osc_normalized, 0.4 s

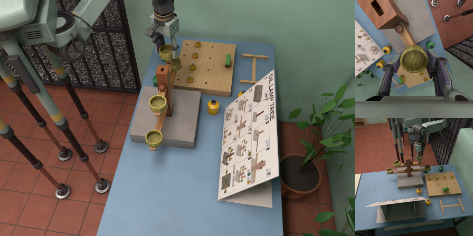R 605 -131 307, 1 2 -100, -65 76 1, 58. Base. Camera 518 -952 1033, 8 57 -82, 98 -18 -4

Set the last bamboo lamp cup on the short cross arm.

[0.005, -0.005, -0.057, -0.005, 0.013, 0.000, 0.06, 0.000, 0.000, 0.000]
